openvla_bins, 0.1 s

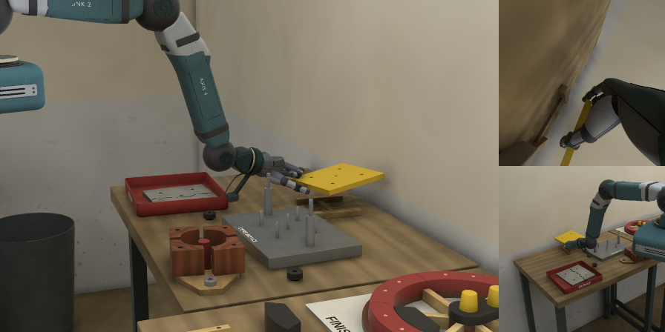R 139 43 1675, 91 40 -10, 22 -25 94, 56, tips 16 -1 125, 15 95 125, 6 44 75. Base. Camera 1361, 0 -97 -24

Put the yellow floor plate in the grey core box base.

128 128 128 128 128 128 145 128 128 128 128 128 128 128 128 128 128 128 128
